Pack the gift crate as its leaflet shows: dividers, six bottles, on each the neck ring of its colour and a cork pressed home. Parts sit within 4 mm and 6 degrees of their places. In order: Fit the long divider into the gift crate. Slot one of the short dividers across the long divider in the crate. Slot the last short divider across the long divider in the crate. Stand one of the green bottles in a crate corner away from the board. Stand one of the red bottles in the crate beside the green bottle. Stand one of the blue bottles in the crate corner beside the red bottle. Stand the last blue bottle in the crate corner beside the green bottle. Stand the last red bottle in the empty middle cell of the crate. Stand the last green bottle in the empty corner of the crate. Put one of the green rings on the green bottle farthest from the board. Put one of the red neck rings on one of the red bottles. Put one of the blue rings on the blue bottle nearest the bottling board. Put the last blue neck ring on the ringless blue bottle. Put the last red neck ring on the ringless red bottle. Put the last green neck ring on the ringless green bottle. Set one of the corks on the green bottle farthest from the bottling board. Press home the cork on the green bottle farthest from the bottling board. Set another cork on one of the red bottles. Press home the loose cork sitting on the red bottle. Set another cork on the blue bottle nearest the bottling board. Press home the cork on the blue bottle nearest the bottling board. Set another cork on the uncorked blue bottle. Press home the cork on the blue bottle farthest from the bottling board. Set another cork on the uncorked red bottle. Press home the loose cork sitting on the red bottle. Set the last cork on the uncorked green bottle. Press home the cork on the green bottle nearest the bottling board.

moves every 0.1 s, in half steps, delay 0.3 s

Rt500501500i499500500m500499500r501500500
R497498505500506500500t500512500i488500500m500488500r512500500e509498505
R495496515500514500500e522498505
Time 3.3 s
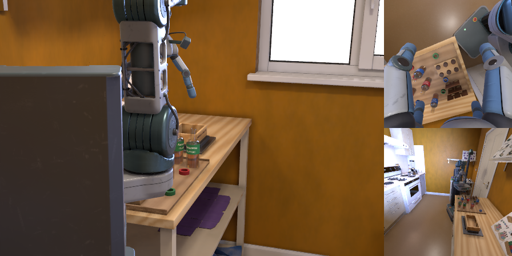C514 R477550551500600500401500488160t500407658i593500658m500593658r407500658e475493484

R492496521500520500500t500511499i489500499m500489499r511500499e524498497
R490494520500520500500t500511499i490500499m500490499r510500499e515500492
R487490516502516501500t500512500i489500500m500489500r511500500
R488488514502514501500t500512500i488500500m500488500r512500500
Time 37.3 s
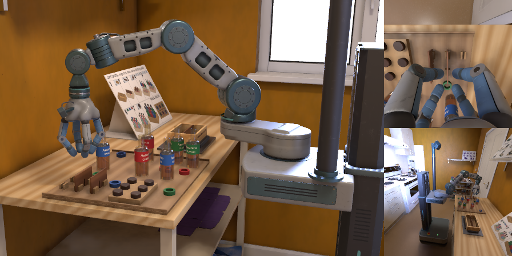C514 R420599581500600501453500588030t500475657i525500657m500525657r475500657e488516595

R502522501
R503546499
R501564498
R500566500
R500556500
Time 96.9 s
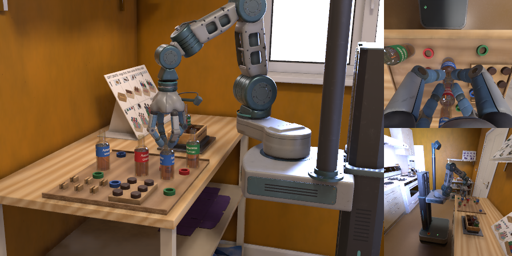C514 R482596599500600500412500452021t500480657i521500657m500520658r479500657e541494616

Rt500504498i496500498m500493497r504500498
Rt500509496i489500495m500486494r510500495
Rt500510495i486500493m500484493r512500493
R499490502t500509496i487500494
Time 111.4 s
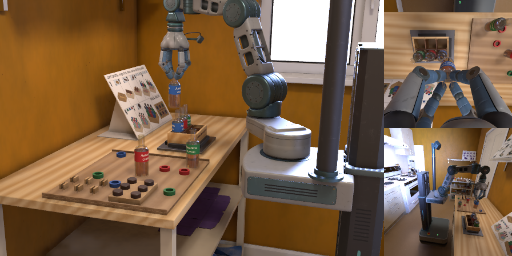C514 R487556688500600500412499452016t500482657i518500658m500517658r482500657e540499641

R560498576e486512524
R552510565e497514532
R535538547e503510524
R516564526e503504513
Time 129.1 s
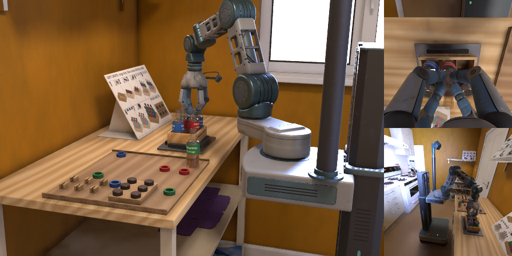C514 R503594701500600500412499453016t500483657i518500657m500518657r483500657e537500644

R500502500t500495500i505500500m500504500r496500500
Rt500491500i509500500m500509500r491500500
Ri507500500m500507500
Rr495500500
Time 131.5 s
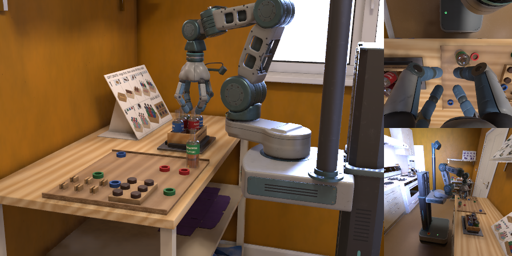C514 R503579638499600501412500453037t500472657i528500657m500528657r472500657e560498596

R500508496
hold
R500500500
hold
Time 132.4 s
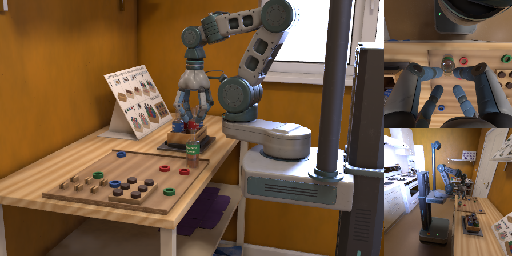C514 R502584627500600500412500453037t500472657i528500657m500528657r472500657e564500595

R499546497e485482560
R499536497e485490535
R501520498e491494518
Re497498505
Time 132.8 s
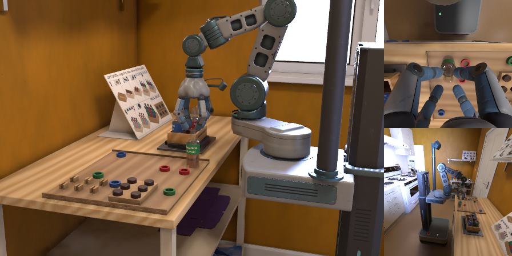C514 R503591628500600500412500453037t500472657i528500657m500528657r472500657e566496613

R500502500
hold
Rt500501500m500499500
Rt500504500i496500500m500495500r504500500
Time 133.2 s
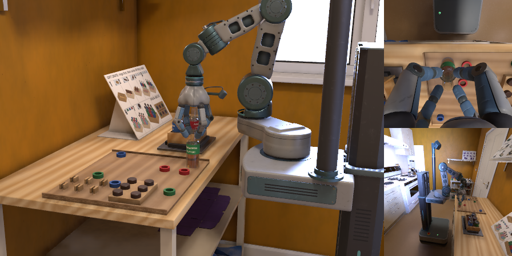C514 R503596627500600500412500453037t500472657i528500657m500528657r472500657e564494618

Rt500504500
Rt500504500m500495500r504500500
Rt500504500i496500500m500495500r504500500
Rt500504500i496500500m500495500r504500500
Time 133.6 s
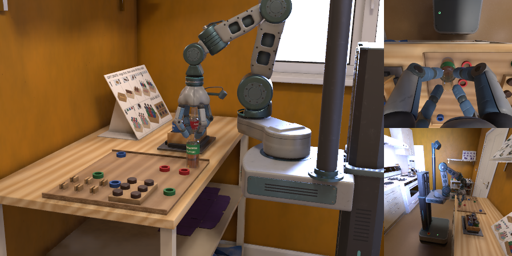C514 R503596627500600500412500453032t500474657i526500657m500525657r474500657e564494618

Rt500504500i496500500m500495500r504500500
Rt500505500i496500500m500495500r504500500
Rt500505500i496500500m500499500r504500500
Rt500499500i496500500m500500499r499500500
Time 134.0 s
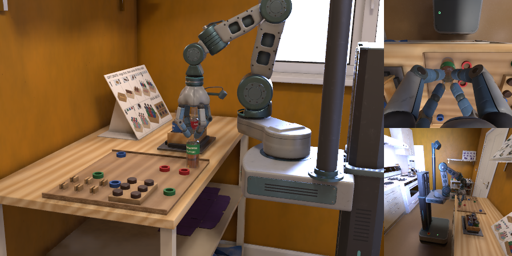C514 R503596627500600500412500453022t500479657i522500657m500520657r479500657e564494617

Ri496500500m500500499
R500500500t500505498i496500498m500492497r506500497
Rt500510496i490500494m500486494r514500494
Ri491500495m500488495r512500495
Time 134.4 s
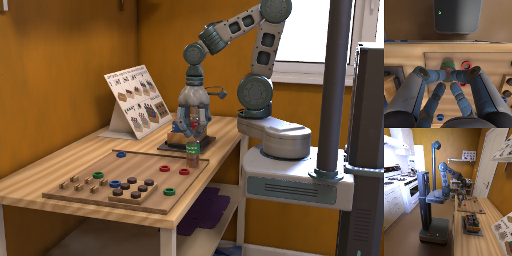C514 R503596627500600500412500453020t500480658i518500658m500520658r480500658e564494617

Rt500509496i490500495m500487494r513500495
R501488503t500509496i489500494m500486493r513500494
R500468509t500510496m500485493r514500494e518502509
R498454530i488500494r514500493e520498519
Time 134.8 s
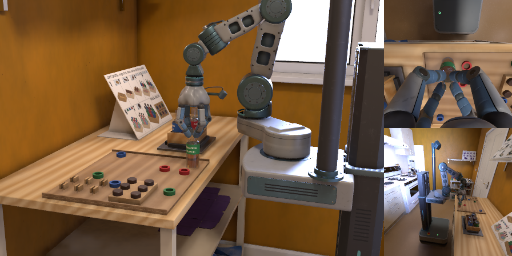C514 R503596627500600500412500453017t500482657i517500657m500518657r481500657e564494617

R499446560t500510495m500484492e511496519
R498450584t500511494i487500493m500483491r517500491
R496456597t500512494i485500492m500481490r519500490
R496464601m500480490
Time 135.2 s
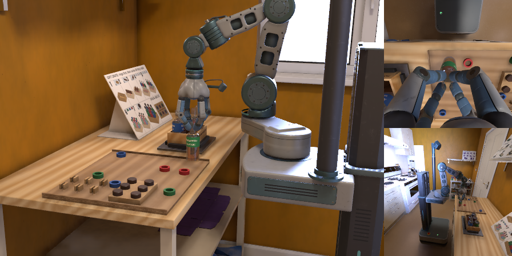C514 R502590632500600500412500452017t500482658i517500656m500518657r481500658e567494619

R495468603t500512494
R497468604
R496468606
R494472605
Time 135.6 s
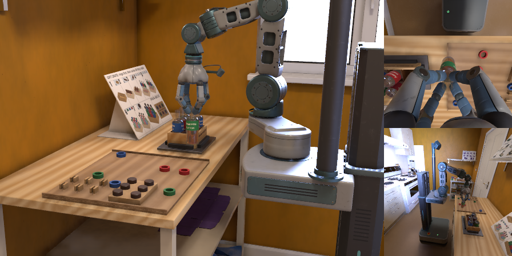C514 R502581652500600499412499452016t500482657i516500656m500517658r481500657e564493622

R495476603
R496488592
R497504577
R498518553
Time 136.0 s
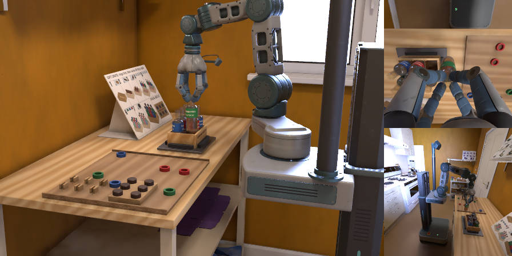C514 R501575674500600499412499452016t500482657i516500656m500517658r481500657e557494630

R499528524
R500524504
hold
Ri486501493m501480489
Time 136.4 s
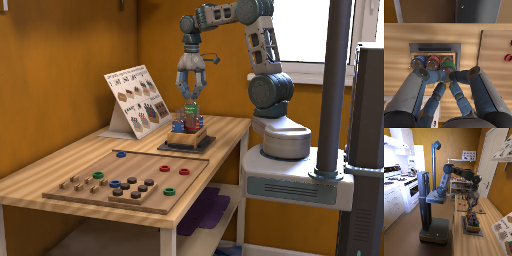C514 R500576689500600499412499452016t500482657i516500656m500517658r481500657e551496639

hold
R498500499
R496502500
R495504502
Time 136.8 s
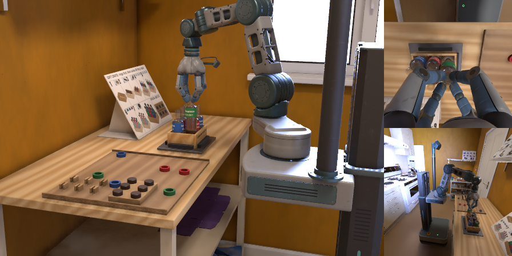C514 R500579689500600499412500453016t500482657i516500656m500517658r481500657e550497639

R495506502
R497510501
R500510500
R501510498
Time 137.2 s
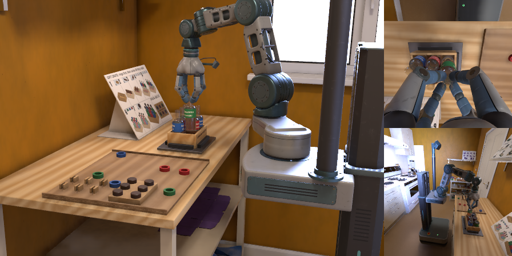C514 R499580689500600500412500452016t500482657i516500656m500517658r481500657e549497640

R501510498i487501494m501480489
R500510500i487501494m501480489r520501490
R500510500i487501494m501480489r520501490
R500510500i487501493m501479488r519501489
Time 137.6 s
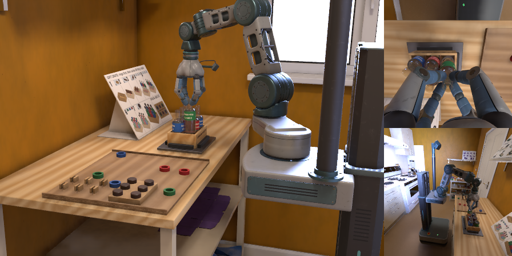C514 R499582689500600499412500453016t500482657i516500656m500517658r481500657e549497640

R500510500i486501493m501479488r519501489
R500510500i487501493m501479488r519501489
R501510498i487501493m501479488r519501490
R501510498i487501493m501479488r519501490
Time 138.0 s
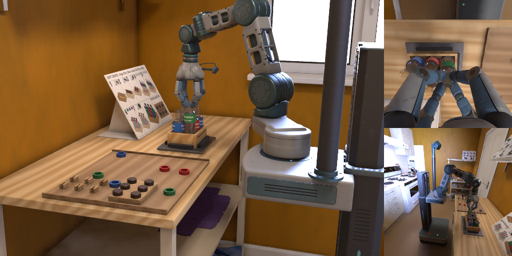C514 R499585689500600499412500453016t500482657i517500657m500517658r482500657e548497641

R500510500i487501493m501479488r519501490
R500512500i487501493m502479488r519501490
R500512500i487501493m502479488r519501490
R500510500i487501493m502479488r519501489
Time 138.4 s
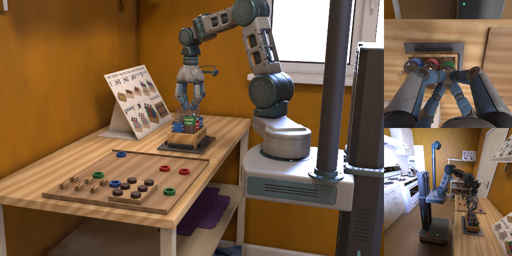C514 R499587689500600500412500453016t500482657i517500657m500517658r482500657e548497641

R500508500i487501493m502479488r519501489
R500510500i487501494m502479488r519501490
R500510500i487501494m502479488r519501490
R500510500i487501494m502479488r519501490
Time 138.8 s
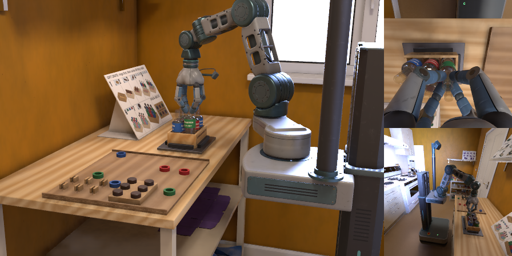C514 R499589689500600499412500453016t500482657i517500657m500517658r482500657e547498642

R500510500i487501493m502479488r519501490
R499510497i487501493m502479488r519501490
R499510497i487501493m502479488r519501490
R500510500i487501494m502479488r519501490
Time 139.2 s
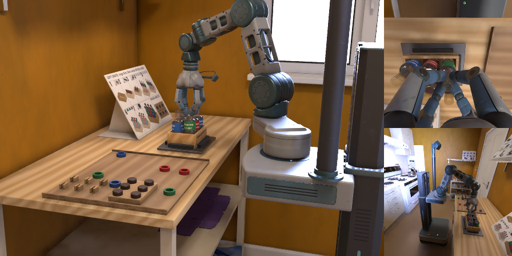C514 R499592689500600499412500453016t500482657i517500657m500517658r482500657e547498643

R500508500i487501494m502479488r519501490
Ri487501494m502479488r519501490
R500500500i487501494m502479488r519501490
R499500502i487501494m502479488r519501490
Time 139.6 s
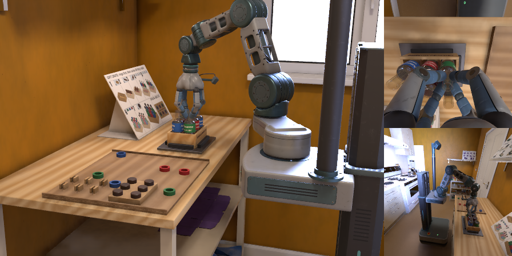C514 R499594689500600500412500452016t500482657i517500657m500517657r482500657e546499643

R499500502i487501494m502479488r519501490
Ri487501494m503479488r519501490
Ri487501494m503479488r519501490
Ri487501493m503479488r519501490
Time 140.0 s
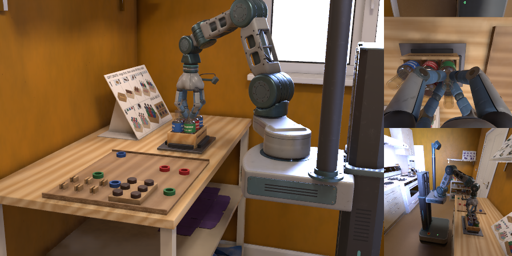C514 R499594689500600500412500453016t500482657i517500657m500517657r482500657e546499643

Ri488501493m503480488r518501490
Rt500506497i494501497m501490495r509501496
Rt500499500i501500500m500501500r499500500
Rt500498500i502500500m500502500r498500500
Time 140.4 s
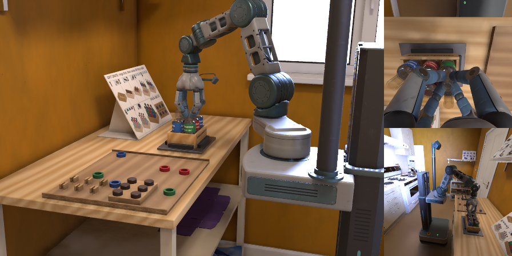C514 R499594689500600499412500453016t500482657i517500657m500517657r482500657e546499643

Rt500496500i504500500m500504500r496500500
R500502500t500489500i512500500m500512500r489500500
Rt500487500i513500501m500513500r488500500
Rt500492500i510500500m500509500r492500500
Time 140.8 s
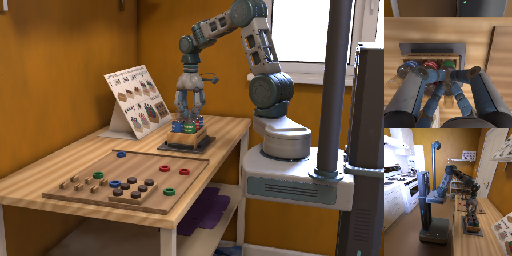C514 R499594689500600500412500453021t500480658i519500657m500520658r479500658e546499643

hold
Ri501500500
hold
R500486500
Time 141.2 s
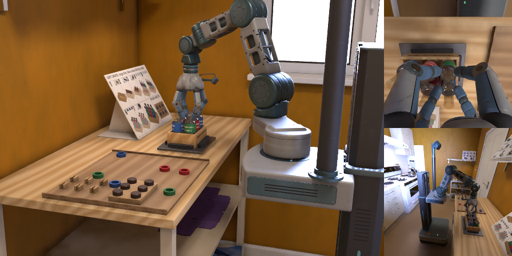C514 R499594689500600500412500453044t500468658i531500657m500531658r469500658e546499643

R500468500
R495454493
R488452485
R471464465
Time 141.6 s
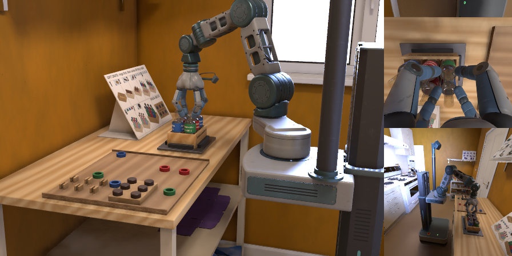C514 R499592689500600500412500453045t500468658i532500658m500532658r468500658e546498643

R451482442
R437500425
R431510420
R432516418
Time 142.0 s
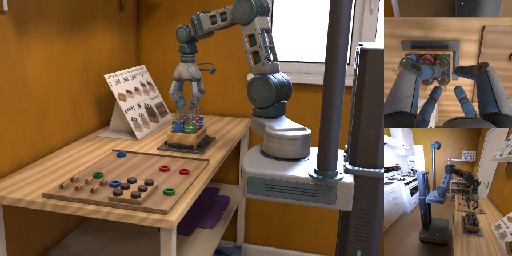C514 R495584684499600500412499453045t500468658i532500658m500532658r468500658e547497639

R433518416
R432518418
R433518419
R433518419
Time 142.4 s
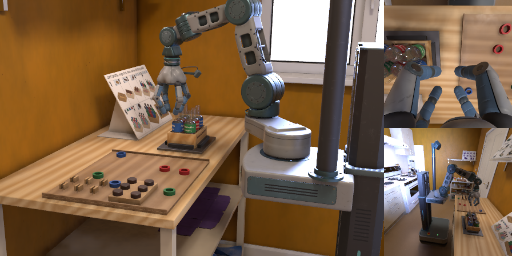C514 R481586667500600500412500453045t500468658i532500658m500532658r468500658e541496633

R432520418
R432518418
R432518418
R432518418
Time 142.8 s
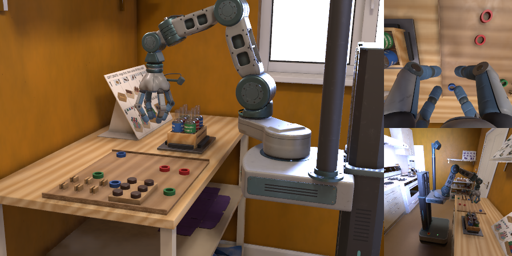C514 R467590650500600500412500453045t500468658i532500658m500532658r468500658e531497628

R433520419
R433518419
R433518419
R432520418e440528467
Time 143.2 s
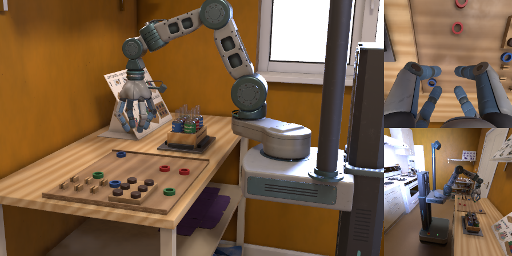C514 R452594632500600500412500453045t500468658i532500658m500532658r468500658e519499622

R433522419
R437526425
R443534431
R458536450
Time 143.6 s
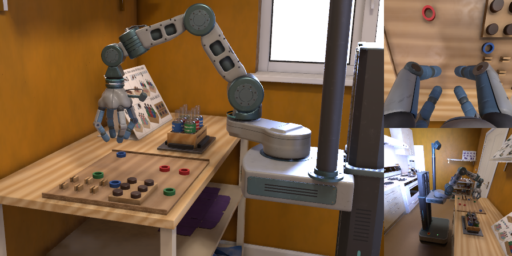C514 R438598615500600500412500453045t500468658i532500658m500532658r468500658e506504614

R476534472
R489522490
R497510496
hold
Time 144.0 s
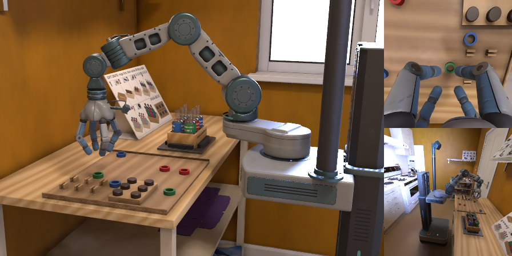C514 R427605602500600500412500453045t500468658i532500658m500532658r468500658e494511606

hold
R500502500
R502520501
R502540501
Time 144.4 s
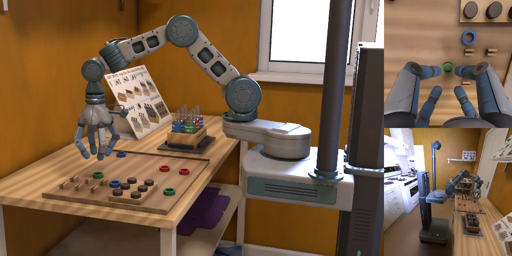C514 R426607601500600500412500453045t500468658i532500658m500532658r468500658e492512605

R501556503
R500562500
R500552500
R500536500
